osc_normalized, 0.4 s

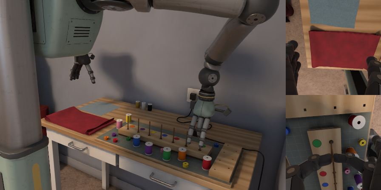R 400 -402 102, -6 0 -100, -100 -2 6, 0, tips 0 -11 128, 23 78 145, 0 6 130, -23 79 145. L 480 318 213, 0 0 -100, 0 -100 0, 126, tips 0 76 145, 23 -74 147, 0 -74 147, -23 -74 147. Base. Camera -423 -632 501, 82 50 -28, 53 -85 3

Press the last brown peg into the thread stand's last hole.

[0.001, 0.001, -0.010, 0.000, 0.000, 0.000, 1.00, 0.000, 0.000, 0.000, 0.000, 0.000, 0.000, 0.000, 0.000, 0.000, 0.000, 0.000, 0.000, 0.000, 0.000, 0.000, 0.000, 0.000, 0.000, -1.00, 0.000, 0.000, 0.000, 0.000, 0.000, 0.000, 0.000, 0.000, 0.000, 0.000, 0.000, 0.000, 0.000, 0.000, 0.000]
